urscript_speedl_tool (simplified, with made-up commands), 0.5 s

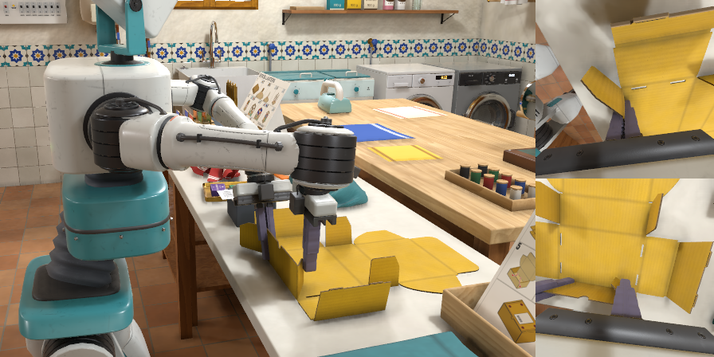R 89 518 1107, -2 100 8, 29 9 -95, 0. L 6 559 1249, 12 93 -36, 96 -1 29, 3. Base. Camera 578, 0 29 96, 100 -1 0

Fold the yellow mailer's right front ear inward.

right: speedl(in_tool([-0.032, -0.026, 0.002, 0.00, 0.00, 0.00]), a=5)
right: rq_move(255)
left: speedl(in_tool([0.000, 0.000, 0.000, 0.00, 0.00, 0.00]), a=5)
left: rq_move(255)
set_base([0.000, 0.000, 0.000])
